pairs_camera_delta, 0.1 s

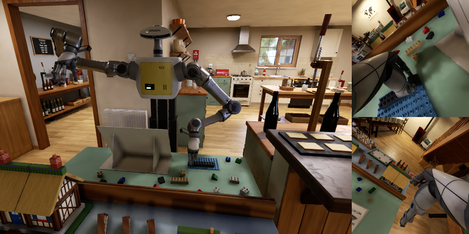R -555 -191 944, 0 95 31, -13 30 -94, 104, tips 9 -10 133, 25 112 135, 7 113 135, -11 113 131. L 92 276 1114, 0 95 30, 10 -30 95, 14, tips 15 -29 134, 17 -70 135, 7 -48 67, -11 -46 60. Base. Camera 637, 0 -95 -30

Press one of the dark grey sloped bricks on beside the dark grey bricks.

R: position x=+0 y=+0 z=+0 rotation rx=+0.0 ry=+0.0 rz=+0.1 thumb thumb_x=+0 thumb_y=+0 thumb_z=+0 index index_x=+0 index_y=+0 index_z=+0 ring ring_x=+0 ring_y=+0 ring_z=+0 | L: position x=+0 y=+0 z=+0 rotation rx=+0.0 ry=+0.0 rz=+0.0 grip=-13 thumb thumb_x=+5 thumb_y=-41 thumb_z=-19 index index_x=+8 index_y=+42 index_z=-22 middle middle_x=+0 middle_y=+0 middle_z=+0 ring ring_x=+0 ring_y=+1 ring_z=+1 | base forward=+0 left=+0 turn_left=+0.0
